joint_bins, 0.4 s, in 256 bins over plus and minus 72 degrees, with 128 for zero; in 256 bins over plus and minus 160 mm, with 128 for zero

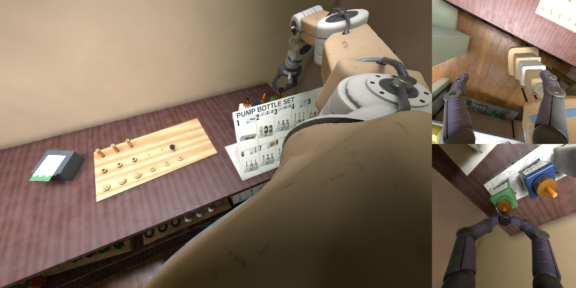R joints 89 73 -110 33 -64 10 29, 290 -785 982, 11 -23 -97, 90 44 0, 17, tips 0 -16 145, 0 18 146. L joints 155 28 -133 96 -84 52 -131, 355 310 1280, 0 0 -100, 0 -100 0, 126, tips 0 75 146, 0 -74 147. Torso joints 605. Base. Head -48 53. Camera 65 -57 1465, 40 -44 -80, -74 -67 0

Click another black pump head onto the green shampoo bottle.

128 128 128 128 128 128 128 50 128 110 134 128 153 138 128 128 128 128 128 128 128 255 128 128 128 128 128 128 128 128 128 128 128 128
